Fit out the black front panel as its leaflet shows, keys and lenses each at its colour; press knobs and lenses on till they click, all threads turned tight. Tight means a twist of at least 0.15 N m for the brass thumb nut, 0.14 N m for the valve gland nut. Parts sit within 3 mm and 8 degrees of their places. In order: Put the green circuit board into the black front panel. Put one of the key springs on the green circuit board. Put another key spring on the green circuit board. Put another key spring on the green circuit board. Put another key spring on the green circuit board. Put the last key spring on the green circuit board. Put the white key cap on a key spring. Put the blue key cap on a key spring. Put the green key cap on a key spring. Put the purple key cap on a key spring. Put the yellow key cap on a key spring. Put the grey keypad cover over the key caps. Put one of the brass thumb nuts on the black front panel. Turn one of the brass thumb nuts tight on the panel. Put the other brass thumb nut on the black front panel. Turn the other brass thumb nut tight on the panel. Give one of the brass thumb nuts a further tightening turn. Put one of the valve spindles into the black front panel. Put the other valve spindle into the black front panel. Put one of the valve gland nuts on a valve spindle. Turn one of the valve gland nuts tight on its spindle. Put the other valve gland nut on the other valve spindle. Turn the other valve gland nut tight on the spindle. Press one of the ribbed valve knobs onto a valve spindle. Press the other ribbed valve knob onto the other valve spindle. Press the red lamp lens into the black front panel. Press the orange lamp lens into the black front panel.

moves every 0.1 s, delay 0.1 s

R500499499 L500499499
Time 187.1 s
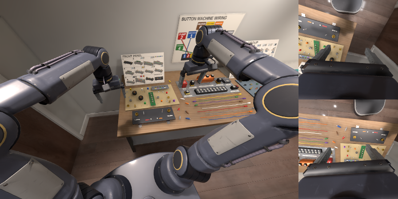C549 R555592355500600500405500470110e568537278 L451603339500600500405500470110e429538264

B502497495
B507488483
B514475467
B520464454
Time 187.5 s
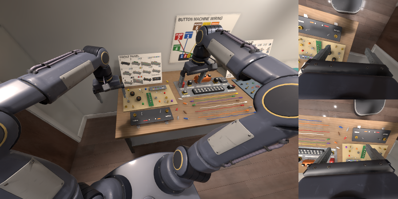C549 R555591356500600500405500470110e569537279 L452603339500600500405500470110e430538265

R503501501 L503500501 B524454442
B526448433
B527447430
B527448431
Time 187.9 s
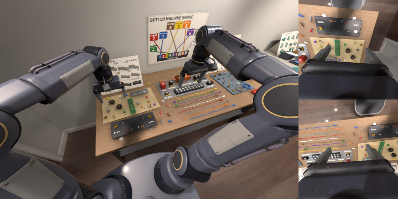C549 R555592355500600500405500470110e568537278 L451603339500600500405500470110e429538264

B525452438
B521460448
B517469459
B510482475
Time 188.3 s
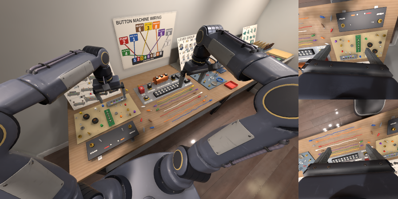C549 R555592355499600500405499470110e567537277 L451603338500600499405499470110e428538263

hold
hold
hold
hold
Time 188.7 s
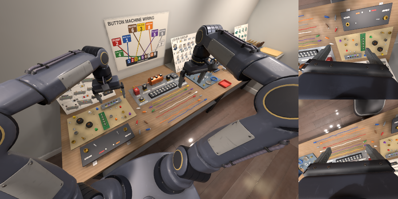C549 R555591355500600500405500469110e568537278 L451603339500600500405500469110e429538264

hold
hold
hold
L491512499500498500460
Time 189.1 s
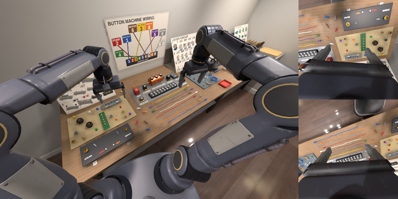C549 R555591356500600500405500470110e568537278 L451603339500600500405500470110e429538264

L482526500500497500460
L474536501500495500460
L470541501500494500500
L469544501500494500466
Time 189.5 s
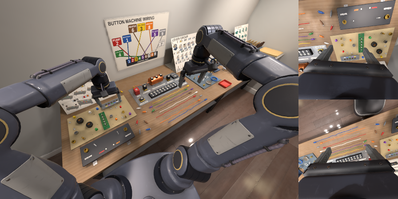C549 R555591356500600500405500470110e568537278 L441618340500600499407500463081e426539266

L469544501501494500500
L469544501501494500500
L468544501501494500500
L469544501501494500500
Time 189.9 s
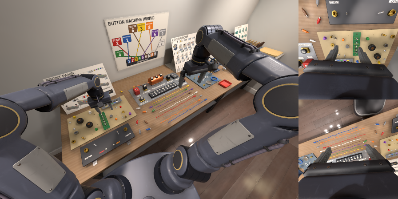C549 R555591356500600500405500470110e568537278 L428637341500600500411500455062e422542271

L469545501500494500500
L473545501500495500500
L479545501501496500500
L488537500
